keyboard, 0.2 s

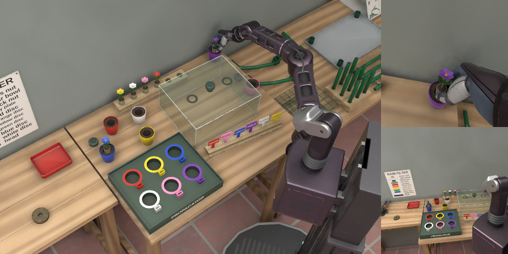R 149 1448 1500, -44 88 -19, -38 1 92, 8, tips 13 25 104, 13 55 105, 6 37 58, -8 34 52, -18 33 47. Base. Camera 1511, 2 80 60, 100 -3 0

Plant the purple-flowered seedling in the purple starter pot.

> z4 thumb -1 -5 0 index 0 4 0 ring 0 0 2
